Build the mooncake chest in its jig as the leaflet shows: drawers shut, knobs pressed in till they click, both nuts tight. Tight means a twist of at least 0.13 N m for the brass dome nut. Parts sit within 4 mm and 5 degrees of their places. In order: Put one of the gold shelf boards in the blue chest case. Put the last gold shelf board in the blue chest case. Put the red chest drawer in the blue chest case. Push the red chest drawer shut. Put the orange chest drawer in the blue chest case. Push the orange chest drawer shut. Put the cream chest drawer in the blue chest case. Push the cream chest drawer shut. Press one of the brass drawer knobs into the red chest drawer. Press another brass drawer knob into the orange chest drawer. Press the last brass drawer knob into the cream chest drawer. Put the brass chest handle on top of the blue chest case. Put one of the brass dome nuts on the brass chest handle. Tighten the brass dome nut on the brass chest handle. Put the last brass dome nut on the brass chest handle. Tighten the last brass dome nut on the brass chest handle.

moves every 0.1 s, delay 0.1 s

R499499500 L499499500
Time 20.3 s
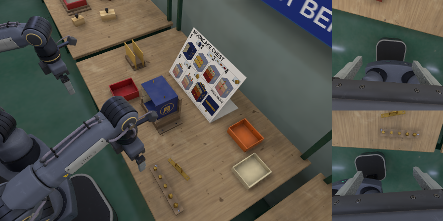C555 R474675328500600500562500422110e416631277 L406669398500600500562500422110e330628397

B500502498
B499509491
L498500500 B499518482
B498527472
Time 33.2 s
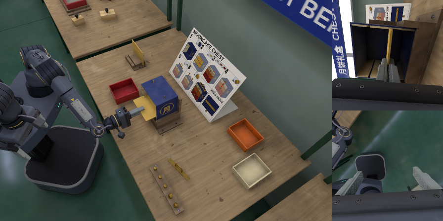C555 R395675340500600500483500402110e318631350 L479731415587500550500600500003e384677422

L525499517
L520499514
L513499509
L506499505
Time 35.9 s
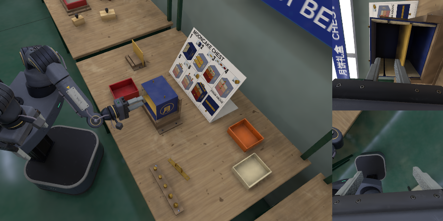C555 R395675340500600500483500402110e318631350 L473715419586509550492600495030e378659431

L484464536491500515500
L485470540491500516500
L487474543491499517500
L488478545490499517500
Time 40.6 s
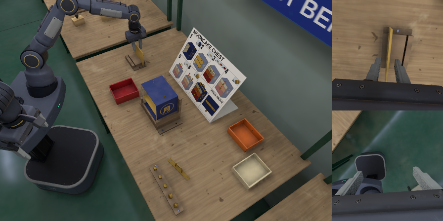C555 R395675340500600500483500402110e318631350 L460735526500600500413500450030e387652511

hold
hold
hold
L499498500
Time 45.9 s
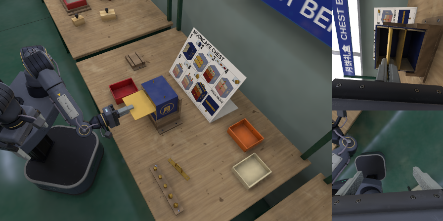C555 R395675340500600500483500402110e318631350 L466719408587500550500600500003e375667422

L521499514
L525499517
L526499517
L526499517
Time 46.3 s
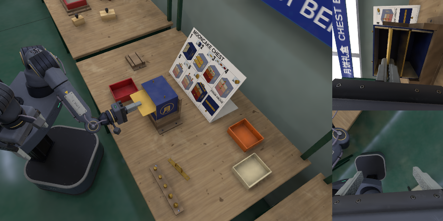C555 R395675340500600500483500402110e318631350 L476719414587500550500600500003e380668425

L525499517
L525499517e516507510
L520499514e514506509
L513500510
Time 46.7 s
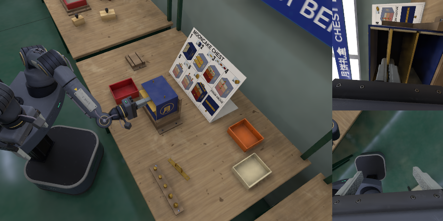C555 R395675340500600500483500402110e318631350 L486719420587500550500600500003e386671429

L506499505
hold
L500499501500500500500
hold
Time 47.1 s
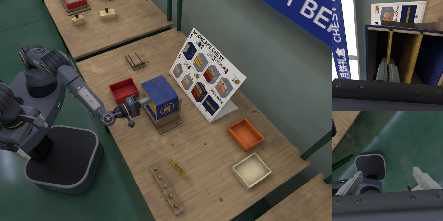C555 R395675340500600500482500402110e318631350 L488719421587500549500600500003e387671429

L499499502500500500514
L499499502500500500511
hold
hold
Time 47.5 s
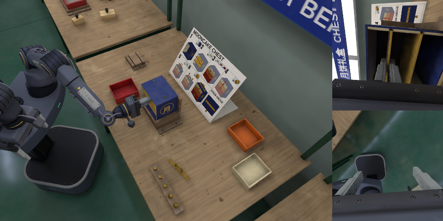C555 R395675340500600500483500402110e318631350 L488719421587500549500600500017e387671429

L498499500
L488499494
L476498488500500500516
L468490488498501502500
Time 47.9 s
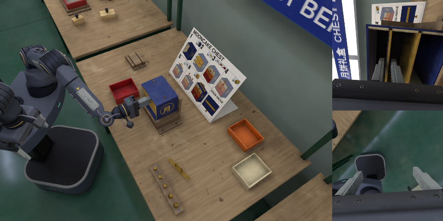C555 R395675340500600500483500402110e318631350 L484719418587500549500600500014e385670428

L467482493495502505500
L473477505491502509500
L481479515489503513500
L487479522487504514500
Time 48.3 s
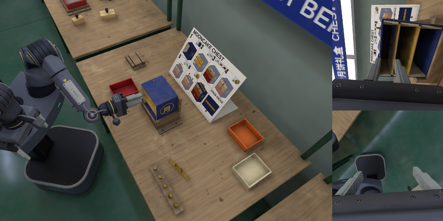C555 R395675340500600500483500402110e318631350 L473711419588515546488599490030e377654436

L489481525487505515500
L491484526488504515500
L493486525488504514500
L494488526487504514500
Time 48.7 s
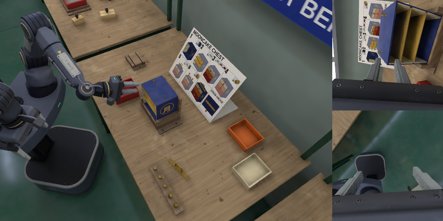C555 R395675340500600500483500402110e318631350 L469705428585540535467591475030e373640456

L493491526487504515500
L492495525488504514500
L492498525488504514500
L492502526488504514500
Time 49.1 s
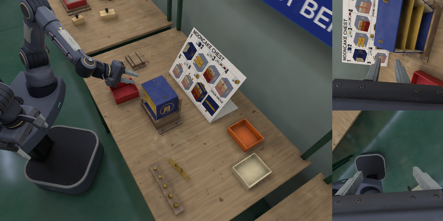C555 R395675340500600500483500402110e318631350 L467703438576561522448577463030e370634474

L493505525487505515500
L492509525487505515500
L492512524488504514500
L491516524488504514500
